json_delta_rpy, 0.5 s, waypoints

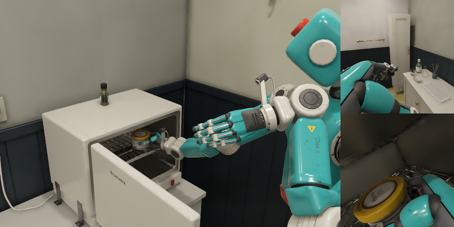R 358 -533 1027, 94 -30 -15, -31 -95 2, 61, tips 11 -8 81, 15 64 84, 3 62 83, -8 61 81, -17 61 71. L 341 72 1345, 60 -59 -54, -79 -56 -26, 63, tips 10 8 81, 14 -69 82, 3 -70 83, -8 -70 80, -19 -69 68. Camera 542 565 1593, -23 -89 -39, -97 25 2

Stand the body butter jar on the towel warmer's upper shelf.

{"right": {"position": {"x": -34.2, "y": 20.1, "z": 2.6}, "rotation": {"roll": -0.3, "pitch": 0.4, "yaw": -0.2}, "grip": 1.00, "thumb": {"thumb_x": -1.1, "thumb_y": -16.2, "thumb_z": -10.8}, "index": {"index_x": -0.1, "index_y": 22.4, "index_z": -13.3}, "middle": {"middle_x": -0.1, "middle_y": 25.1, "middle_z": -11.6}, "ring": {"ring_x": 0.0, "ring_y": 24.8, "ring_z": -11.0}, "little": {"little_x": -3.4, "little_y": 26.6, "little_z": -25.2}}, "left": {"position": {"x": 0.0, "y": 0.2, "z": 0.1}, "rotation": {"roll": -0.1, "pitch": -0.1, "yaw": 0.0}}}
